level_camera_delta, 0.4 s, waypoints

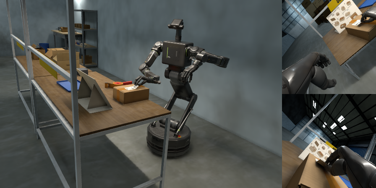R -11 580 1938, -70 57 -43, -49 -82 -30, 0, tips 16 41 124, 21 52 125, 4 52 124, -12 48 121, -27 50 109. L 389 470 1747, -6 100 -5, 88 8 47, 52, tips 15 -13 125, 21 -80 125, 4 -81 125, -13 -81 122, -27 -83 110. Base. Camera 1491, 2 32 95, 100 -5 0

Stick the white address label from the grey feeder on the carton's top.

R498498500500500500501t501505498i499496498m500499499r500500501l499501500 L500500499500500500501t500500500r500500500l500500500 B500500500
